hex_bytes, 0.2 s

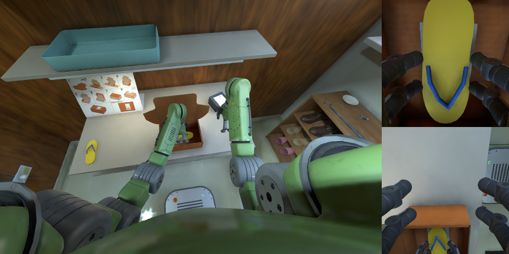R 183 602 384, 0 100 0, 15 0 -99, 70, tips 18 -43 146, 18 43 146, -18 44 147, -18 -43 146. L -67 737 374, 0 100 -1, -15 1 99, 49, tips 19 34 146, 18 -31 146, -18 -34 146, -18 36 146. Base. Camera 785, 0 86 51, 100 0 0

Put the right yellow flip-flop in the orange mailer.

8008008008008008006FB80080080080080080080080080080080080080A8018DA800800800B95800800800800800800800800800800800800800800800
